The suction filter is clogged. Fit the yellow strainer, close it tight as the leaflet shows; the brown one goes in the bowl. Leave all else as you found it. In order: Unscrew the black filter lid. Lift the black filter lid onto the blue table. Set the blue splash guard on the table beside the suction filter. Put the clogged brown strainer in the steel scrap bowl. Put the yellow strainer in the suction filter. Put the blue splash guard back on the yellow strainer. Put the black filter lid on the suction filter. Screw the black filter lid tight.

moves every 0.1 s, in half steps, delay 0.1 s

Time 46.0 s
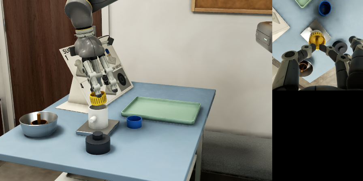C518 R463592553516599503548495412006t500484675i530596676m500514677r470596676e544491570

hold
R500498500
R500500500
R503504505499500502500
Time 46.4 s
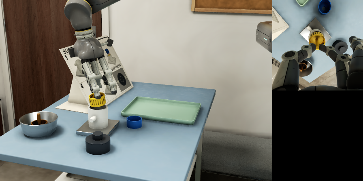C518 R462592553515599503548495412006t500484675i530596676m500514677r470596676e543492570

R505508512501498504500
R503508509
R501508503
R498508499
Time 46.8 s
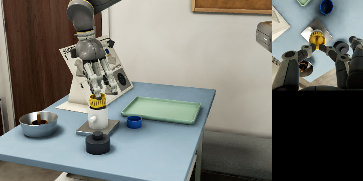C518 R463594554513599503549496413006t500484675i530596676m500514677r470596676e544490571

R496508499
R498508499499500502500
R500512500499500504500
R503520505496500507500
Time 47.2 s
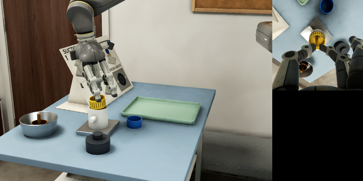C518 R462595554513599503549496413006t500484675i530596676m500514677r470596676e544491571

R507528511495500511500
R509534511494502513500
R511532505492502512500t500505498i500499500m500491497r500499500
R508530502495500511500
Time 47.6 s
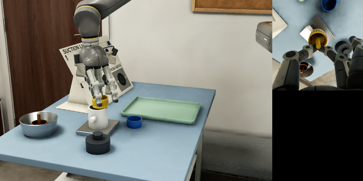C518 R463601555506600499548497413000t500489673i530596676m500506675r470596676e545487577

R508536502496500505500t500502500m500494498
R508540502
R508540502t500499502m500493497
Rm500491496
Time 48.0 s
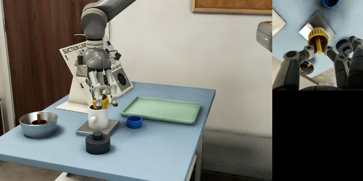C518 R463603555499600496548497413000t500494670i530595676m500509676r470595676e546485580

R511538504t500499502m500489495
hold
hold
R510526503
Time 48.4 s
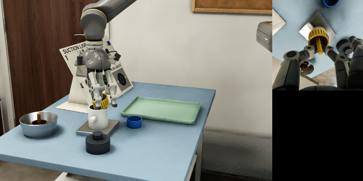C518 R463603555499600497548498413000t500494670i530595676m500511676r470595676e546485580

R508518502
R504506501m500488496
R502496501
R500486500499500497500
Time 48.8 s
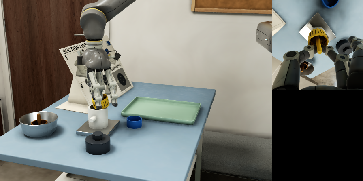C518 R463602555501600497548497413000t500493671i530595676m500510676r470595676e546485580

R501478503
R503472503t500500501m500495498
R505474504t500498501m500498499
R503480503499502497500t500497501i500503499m500501500r500503499
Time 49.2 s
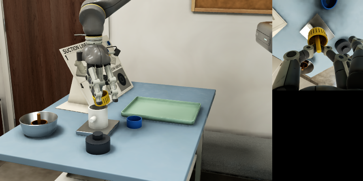C518 R464598555502600496548496413000t500490673i530595676m500506676r470595676e547483580

R502486501t500497501i500507497m500501500r500507497
Ri500511495m500502500r500511495
Rt500498501i500512494r500512494
R500500500t500498502i500516490m500503502r500516490
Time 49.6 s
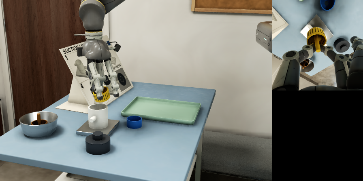C518 R464595556502600496548495412000t500487674i530601673m500509677r470601673e548481580

Rt500498502i500516489r500516489
Rt500498501i500513490r500513490
Rt500499501i500509492m500501500r500509492
hold
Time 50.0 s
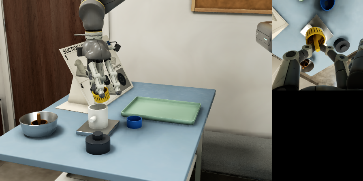C518 R464595556503600496548495412004t500485676i530620661m500512678r470620661e548481580

Ri500505496r500505496
R499500496497500503500
R496500492492500504500t500501499
R497502491490500505500i500501499r500501499
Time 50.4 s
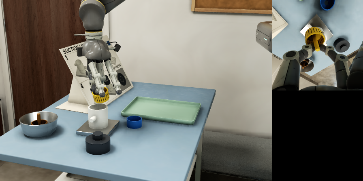C518 R464595555502600495548495412005t500484677i530623658m500512678r470623658e548480581

R494506492489500507500
R493508489489500507500
R495508488489500507500
R497508491492500506500
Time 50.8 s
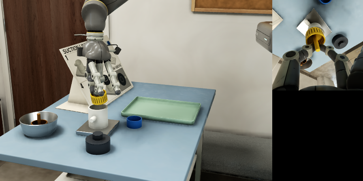C518 R462596553497599487548490413004t500485676i530625657m500513678r470625657e548481585

R497504495
hold
hold
hold
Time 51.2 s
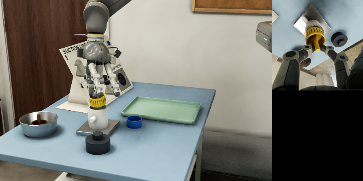C518 R462597551495598484548488413004t500485676i530625657m500513678r470625657e549481587

R500502500
R502506501
R502510501
R501510503
R500510500t500501499
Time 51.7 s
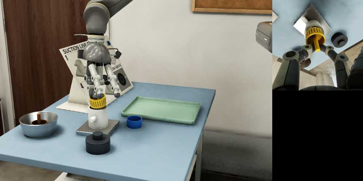C518 R462598551495598483548488413004t500485676i530625657m500513678r470625657e548482587

R499508497
R497508495
R499510497497500501500
R500510500497500503500
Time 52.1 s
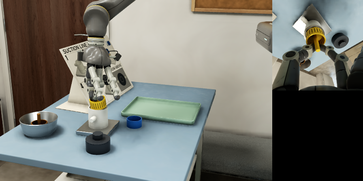C518 R462600551495598483548488413003t500486675i530625657m500513678r470625657e548483586

R501510503495500503500
R503510503494500505500t500499501
R503510505494500505500
R501508504492500504500
